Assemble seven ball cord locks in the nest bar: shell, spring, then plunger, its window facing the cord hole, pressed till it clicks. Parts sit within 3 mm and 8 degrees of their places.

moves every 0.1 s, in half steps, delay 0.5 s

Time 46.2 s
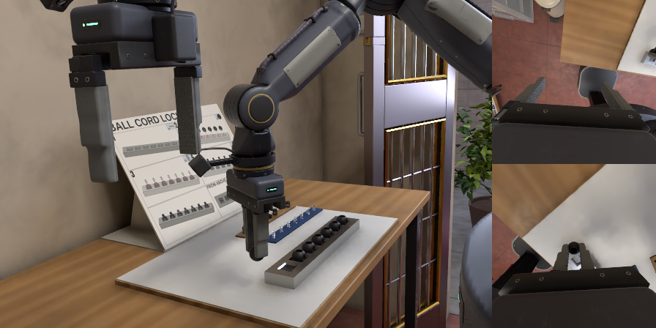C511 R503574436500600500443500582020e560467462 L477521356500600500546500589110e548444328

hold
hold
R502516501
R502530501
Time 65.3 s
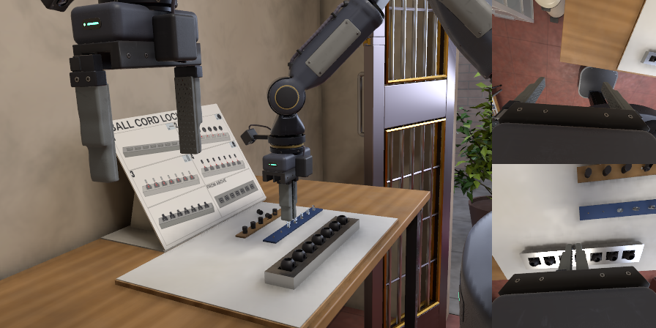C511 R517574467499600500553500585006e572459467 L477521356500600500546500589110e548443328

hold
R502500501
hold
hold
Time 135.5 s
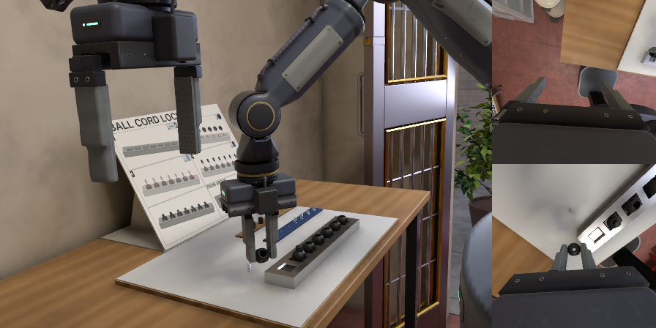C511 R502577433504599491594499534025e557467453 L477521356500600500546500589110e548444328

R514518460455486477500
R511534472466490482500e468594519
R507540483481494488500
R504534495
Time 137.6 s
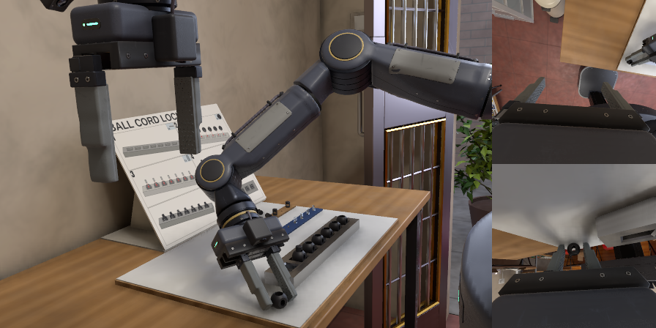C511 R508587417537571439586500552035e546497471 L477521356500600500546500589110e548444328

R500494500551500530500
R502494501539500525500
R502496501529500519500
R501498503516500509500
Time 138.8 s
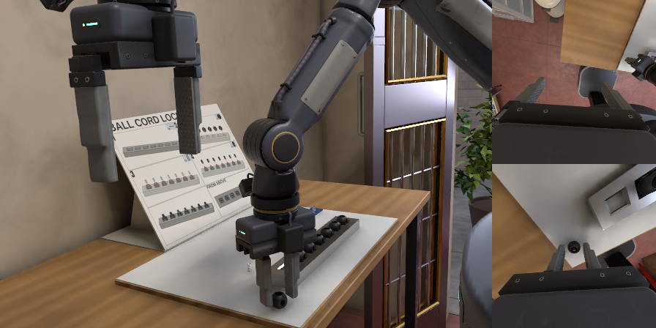C511 R507586417500600500586500551035e554468438 L477521356500600500546500589110e548444328

hold
hold
hold
R502498501500500500494
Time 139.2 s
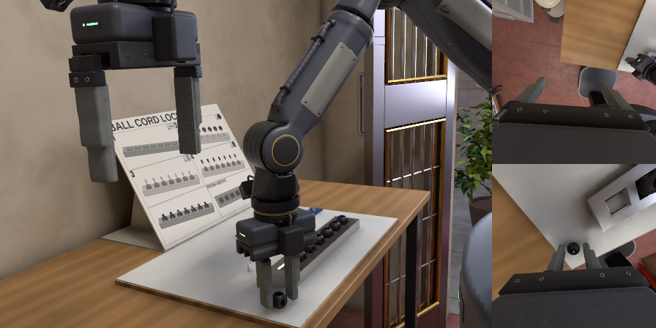C511 R507587417500600500586500551033e554469438 L477521356500600500546500589110e548444328

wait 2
R503470499
R503442503500498500500
R508438523500486500500
R513452551500472500500
R521472585500456500500
R526490604500444500500e528492589
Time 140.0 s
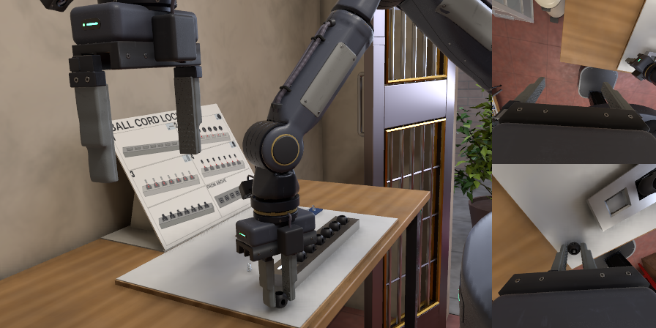C511 R507585417500600500586500551025e555467438 L477521356500600500546500589110e548444328

R524506592500450500500
R517510568500464500500
R511506537502478501500
hold
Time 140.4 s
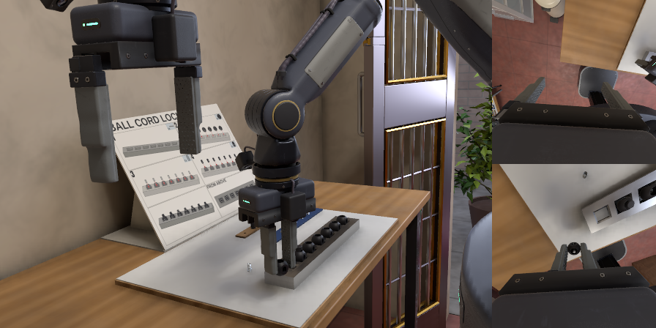C511 R509575427500600500575500567025e562461447 L477521356500600500546500589110e548444328

R502498501
hold
R502502501
R503516499
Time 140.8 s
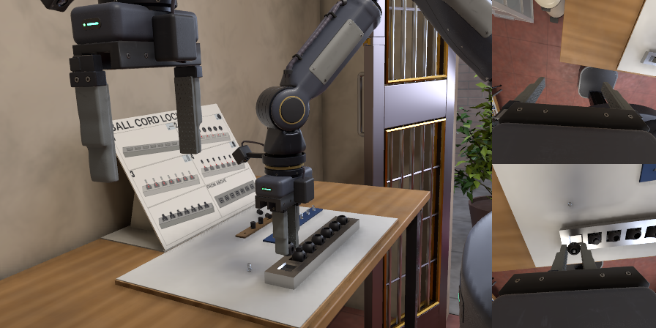C511 R513576442500600500553500585025e565462459 L477521356500600500546500589110e548444328

R503532499498502499500
R503534499
R502526501
R502516501
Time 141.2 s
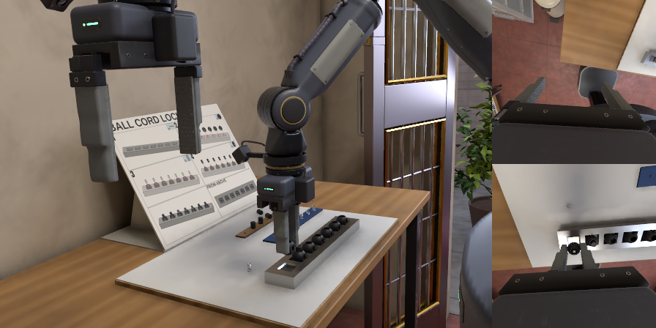C511 R513576442500600500553500585025e565461459 L477521356500600500546500589110e548444328

R502508501500500500510
R502502501500500500506
hold
hold
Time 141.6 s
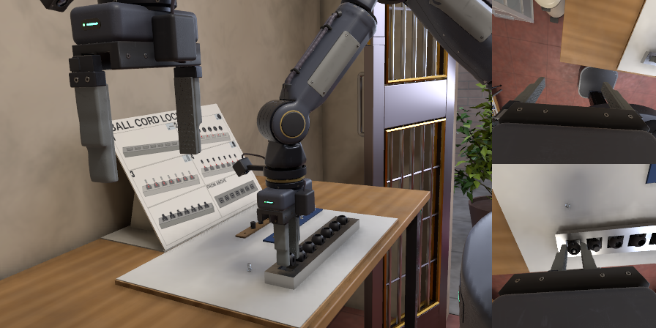C511 R513583442500600500553500585025e561465459 L477521356500600500546500589110e548444328

hold
hold
hold
hold
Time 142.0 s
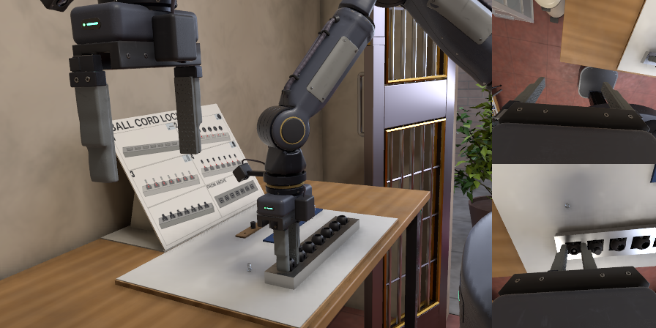C511 R513584442500600500553500585035e560465459 L477521356500600500546500589110e548444328

R502470501
R499446502
R486452507
R469480517500500500488
R448498531
R434504540
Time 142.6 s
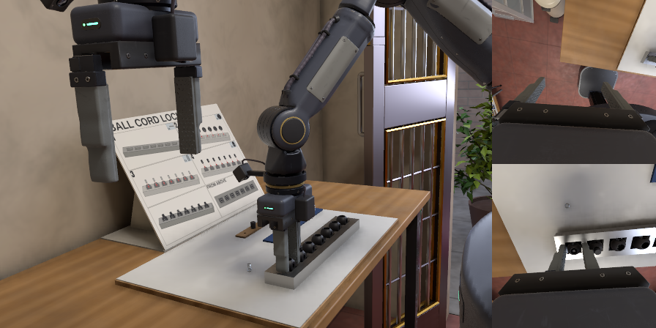C511 R513582442501600500553500585031e561465459 L477521356500600500546500589110e548444328

R440518536
R457530525
R478522512
R493508506501498503500
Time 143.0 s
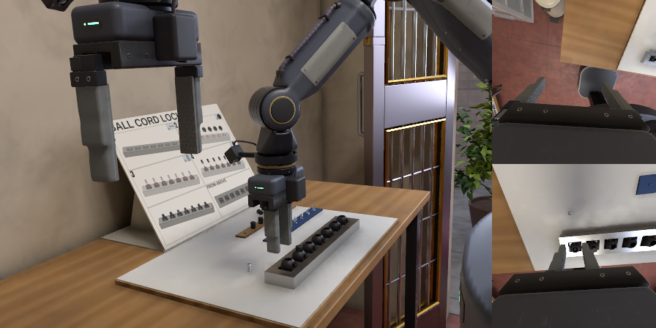C511 R506576445500600500553500585031e562465461 L477521356500600500546500589110e548444328

hold
hold
R502512501
R503524499
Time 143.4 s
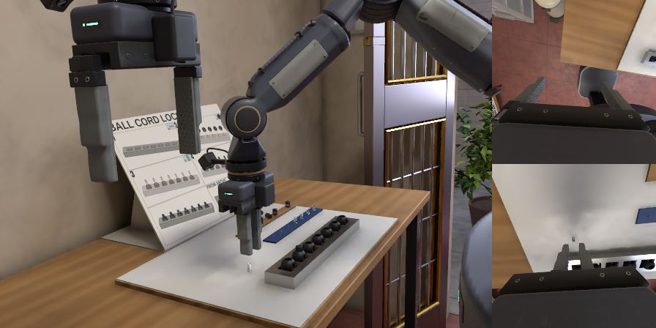C511 R496581451501600499553500585019e556472462 L477521356500600500546500589110e548444328

R504528500
R503522499
R502512501
R502506501
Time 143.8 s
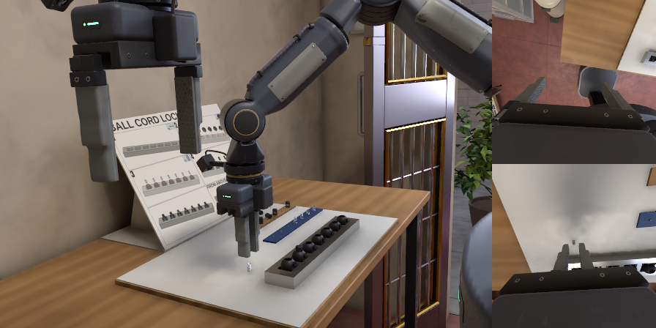C511 R496582451500600500553500585019e556473462 L477521356500600500546500589110e548444328

hold
R503500499
R503498499500500500488
hold
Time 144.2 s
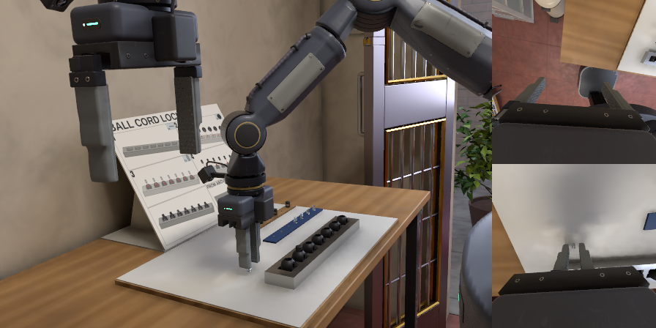C511 R496587451500600500553500585019e554475462 L477521356500600500546500589110e548444328

hold
hold
hold
hold
hold
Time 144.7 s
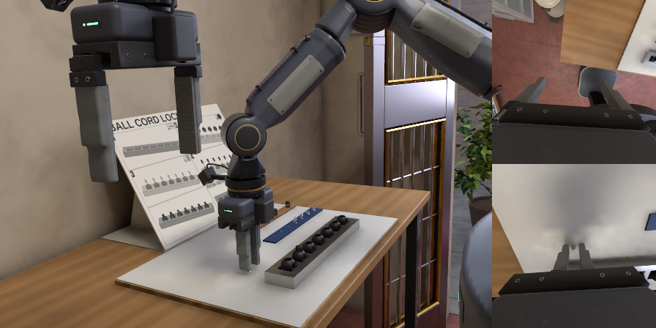C511 R497587451500600500553500585019e553475462 L477521356500600500546500589110e548444328

hold
R502470501
R504442500
R516432492
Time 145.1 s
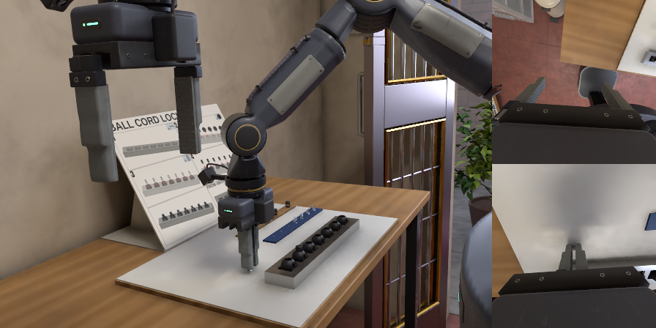C511 R497587451500600500553500585006e553475462 L477521356500600500546500589110e548444328

R536446482e535460499
R556470469e536460496
R570488462e532462490
R564498466e524472488
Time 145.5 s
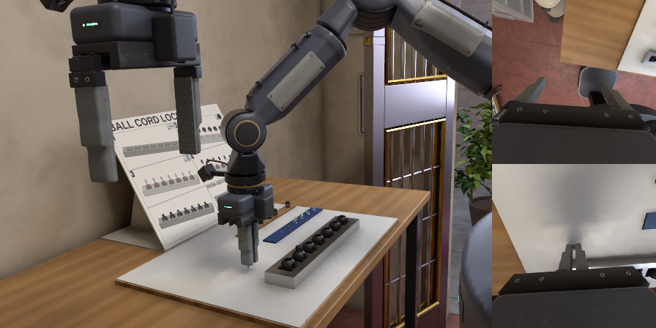C511 R497581451500600500553500585006e556472462 L477521356500600500546500589110e548444328

R549498477e518480492
R527500487
hold
hold
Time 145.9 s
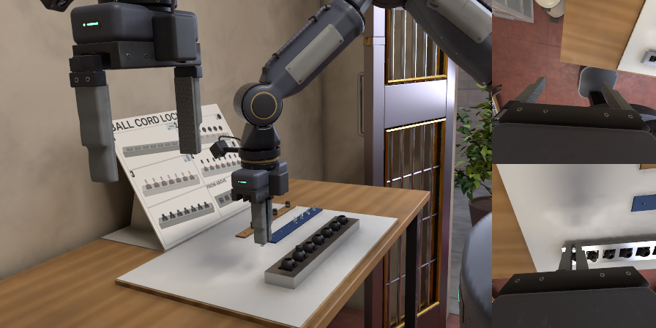C511 R507574445500600500553500585006e563464461 L477521356500600500546500589110e548444328

hold
R502514501
R502526501
R504528502
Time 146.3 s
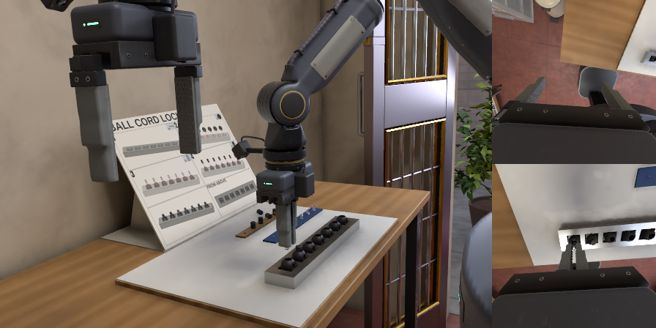C511 R513574442500600500553500585006e566461459 L477521356500600500546500589110e548444328

R504522502
R502512501
R502504501500502500513
hold
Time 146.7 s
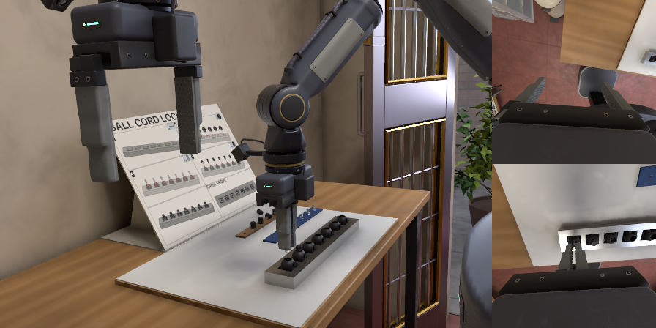C511 R513577442500600500553500585006e564462459 L477521356500600500546500589110e548444328

hold
hold
hold
hold
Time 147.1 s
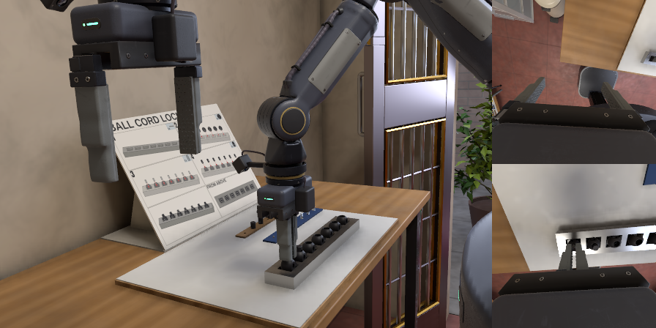C511 R513580442500600500553500585006e563464459 L477521356500600500546500589110e548444328

hold
hold
R502480501
R503464503
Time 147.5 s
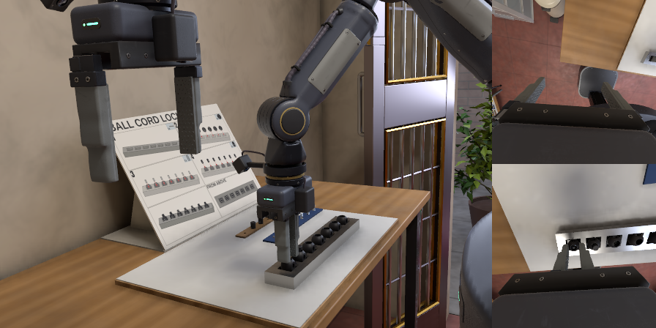C511 R513580442500600500553500585019e562464459 L477521356500600500546500589110e548444328

R506470526
R510490554
R516498591
R520494619
R523492633
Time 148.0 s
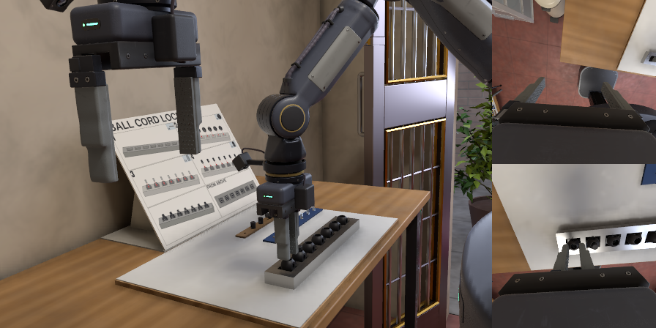C511 R513577442500600500554500584019e565462459 L477521356500600500546500589110e548444328

R522494635
R521498632
R522502630
R522504628
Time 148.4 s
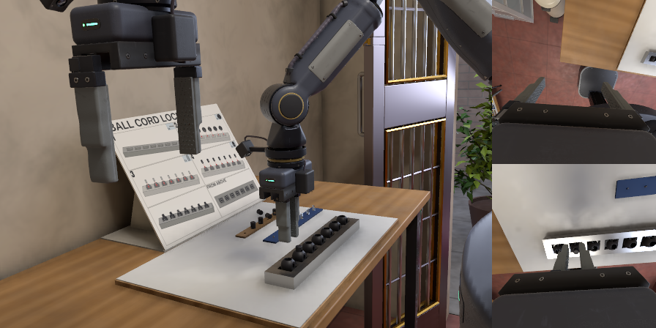C511 R515575459500600500553500585019e570461468 L477521356500600500546500589110e548444328

R522508628e523530555
R518522603e512536548
R512532574
R507524540
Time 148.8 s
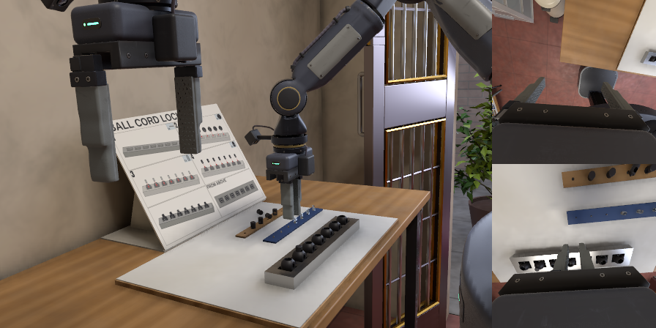C511 R519575486500600500553500585019e577463480 L477521356500600500546500589110e548444328

hold
hold
hold
hold
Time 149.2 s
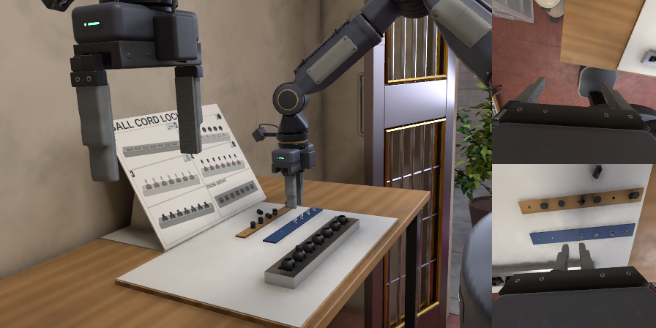C511 R523579508500600499553500585019e580470490 L477521357500600500546500589110e548444328

hold
R500512500
R500524500
R500526500
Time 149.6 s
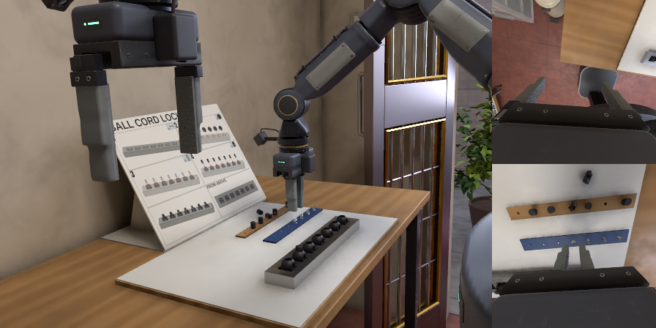C511 R523580510500600500553500585019e580471491 L477521356500600500546500589110e548444328

R500520500
R503512499
R503506499
hold
hold
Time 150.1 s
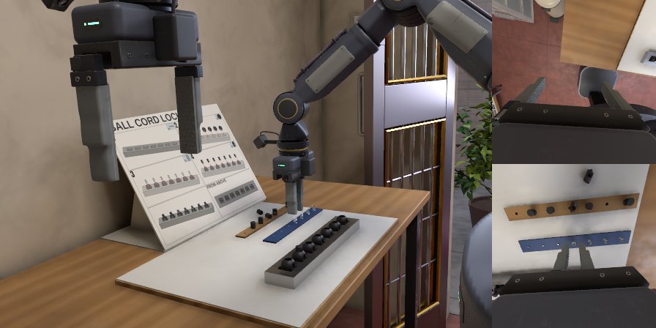C511 R523584510500600500553500585019e578473491 L477521357500600500546500589110e548444328

R501498498502498501488
hold
hold
hold
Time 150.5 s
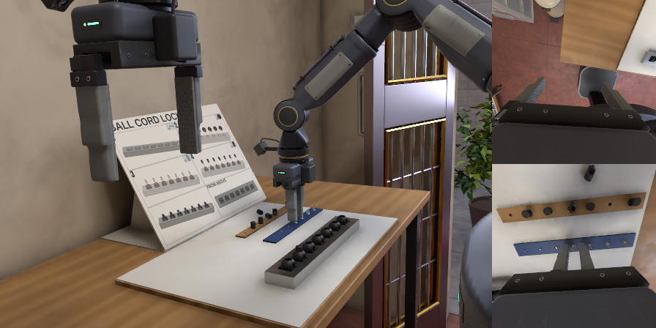C511 R523586510500600500553500584019e577474492 L477521357500600500546500589110e548444328

hold
R502498501500500500497
hold
hold
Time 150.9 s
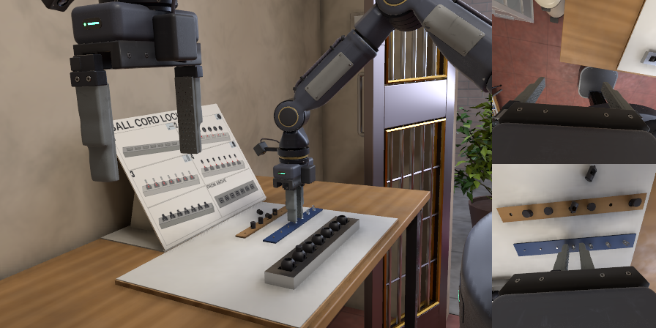C511 R523586510500600501553499585016e577474491 L477521356500600500546500589110e548444328

R503470499500500500507
R502444494
R505436472
R511452442
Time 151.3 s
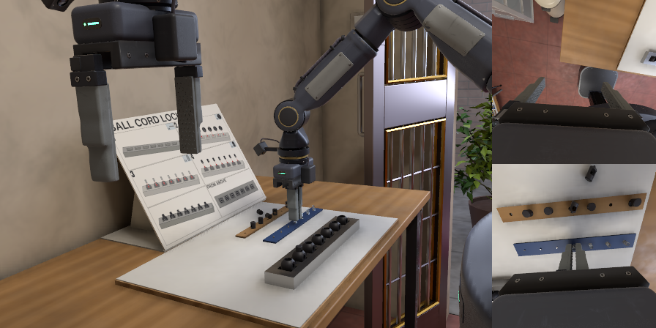C511 R523586510500600501553499585006e577474492 L477521356500600500546500589110e548444328

R515470407
R519484380
R522496368
R522504373
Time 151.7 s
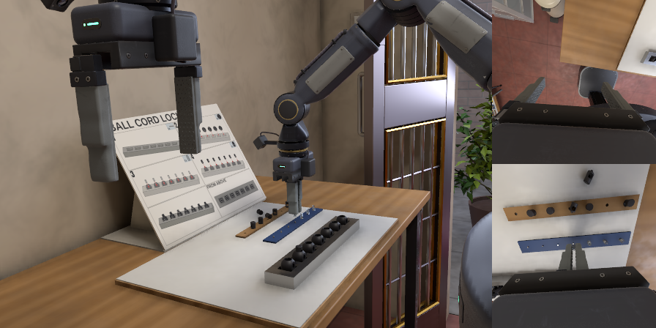C511 R523579509500600501553499585006e581468489 L477521357500600500546500589110e548444328

R519506391
R515502422
R509500458
hold
